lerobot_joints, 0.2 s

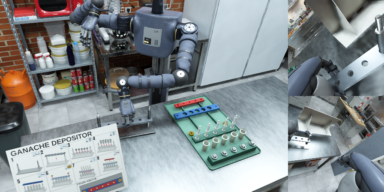R joints 87 73 -44 137 -92 103 -120, 380 -270 402, 0 0 -100, 100 0 0, 96, tips 15 -12 123, 21 106 124, 4 106 125, -13 107 122, -28 104 102. L joints 63 10 -78 76 27 -96 99, 610 49 75, -1 0 -100, -79 -61 1, 43, tips 15 -18 125, 23 -76 126, 6 -75 126, -10 -43 56, -22 -42 51. Torso joints 830. Base. Camera 1364 475 914, -74 -31 -60, -40 92 2
{"right_j1.pos": 87.5, "right_j2.pos": 72.9, "right_j3.pos": -44.2, "right_j4.pos": 137.3, "right_j5.pos": -91.9, "right_j6.pos": 103.0, "right_j7.pos": -120.3, "right_grip.pos": 100, "right_thumb_x.pos": 14.9, "right_thumb_y.pos": -12.1, "right_thumb_z.pos": 123.1, "right_index_x.pos": 21.1, "right_index_y.pos": 105.7, "right_index_z.pos": 124.2, "right_middle_x.pos": 3.9, "right_middle_y.pos": 106.3, "right_middle_z.pos": 125.3, "right_ring_x.pos": -12.6, "right_ring_y.pos": 106.7, "right_ring_z.pos": 121.6, "right_little_x.pos": -28.2, "right_little_y.pos": 104.4, "right_little_z.pos": 102.2, "left_j1.pos": 63.0, "left_j2.pos": 10.4, "left_j3.pos": -78.3, "left_j4.pos": 75.9, "left_j5.pos": 27.0, "left_j6.pos": -96.1, "left_j7.pos": 98.9, "left_grip.pos": 45, "left_thumb_x.pos": 15.4, "left_thumb_y.pos": -17.6, "left_thumb_z.pos": 124.6, "left_index_x.pos": 23.4, "left_index_y.pos": -75.7, "left_index_z.pos": 125.5, "left_middle_x.pos": 6.1, "left_middle_y.pos": -75.4, "left_middle_z.pos": 125.6, "left_ring_x.pos": -10.3, "left_ring_y.pos": -42.8, "left_ring_z.pos": 55.9, "left_little_x.pos": -22.1, "left_little_y.pos": -42.1, "left_little_z.pos": 50.7, "t1.pos": 830.0, "forward.pos": 0.0, "left.pos": 0.0, "turn_left.pos": 0.0}

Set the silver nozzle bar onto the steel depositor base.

{"right_j1.pos": 87.5, "right_j2.pos": 72.8, "right_j3.pos": -44.2, "right_j4.pos": 137.3, "right_j5.pos": -91.8, "right_j6.pos": 103.1, "right_j7.pos": -120.2, "right_grip.pos": 100, "right_thumb_x.pos": 14.9, "right_thumb_y.pos": -12.0, "right_thumb_z.pos": 123.1, "right_index_x.pos": 21.1, "right_index_y.pos": 105.6, "right_index_z.pos": 124.3, "right_middle_x.pos": 3.9, "right_middle_y.pos": 106.3, "right_middle_z.pos": 125.3, "right_ring_x.pos": -12.6, "right_ring_y.pos": 106.7, "right_ring_z.pos": 121.6, "right_little_x.pos": -28.2, "right_little_y.pos": 104.3, "right_little_z.pos": 102.2, "left_j1.pos": 63.0, "left_j2.pos": 10.6, "left_j3.pos": -78.2, "left_j4.pos": 76.3, "left_j5.pos": 27.1, "left_j6.pos": -96.3, "left_j7.pos": 98.8, "left_grip.pos": 58, "left_thumb_x.pos": 15.4, "left_thumb_y.pos": -9.6, "left_thumb_z.pos": 124.6, "left_index_x.pos": 23.4, "left_index_y.pos": -82.7, "left_index_z.pos": 125.5, "left_middle_x.pos": 6.1, "left_middle_y.pos": -83.4, "left_middle_z.pos": 125.6, "left_ring_x.pos": -10.3, "left_ring_y.pos": -41.8, "left_ring_z.pos": 57.9, "left_little_x.pos": -21.6, "left_little_y.pos": -41.7, "left_little_z.pos": 51.0, "t1.pos": 830.0, "forward.pos": 0.0, "left.pos": 0.0, "turn_left.pos": 0.0}
